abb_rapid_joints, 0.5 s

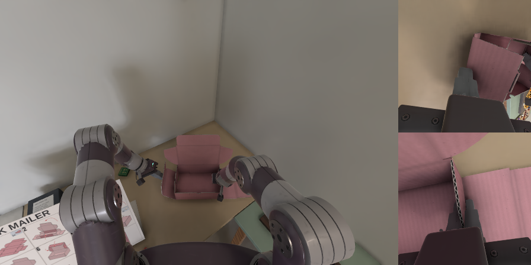R joints -14 18 82 57 -129 8 141, 492 -107 20, 47 1 -88, 1 -100 0, 6. L joints 18 47 23 87 53 43 -61, 477 200 74, 9 -54 -84, 3 -84 54, 0. Torso joints 741. Base. Camera 22 2 822, 72 0 -69, 1 -100 0
T_ROB_R: MoveAbsJ [-13.7,18.2,82.0,57.1,-129.2,7.8,141.1], vmax, fine, tool0;
T_ROB_R: g_MoveTo 6.5;
T_ROB_L: MoveAbsJ [18.3,47.0,22.7,86.8,53.1,42.6,-61.2], vmax, fine, tool0;
T_ROB_L: g_MoveTo 0.0;
Set_torso [741.5];
Set_base [0.0,0.0,0.0];

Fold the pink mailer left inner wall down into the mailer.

T_ROB_R: MoveAbsJ [-13.8,19.8,82.5,55.4,-129.5,7.9,141.4], vmax, fine, tool0;
T_ROB_R: g_MoveTo 0.0;
T_ROB_L: MoveAbsJ [15.2,44.6,23.9,88.4,57.7,42.5,-62.4], vmax, fine, tool0;
T_ROB_L: g_MoveTo 32.7;
Set_base [-0.1,-0.1,0.0];
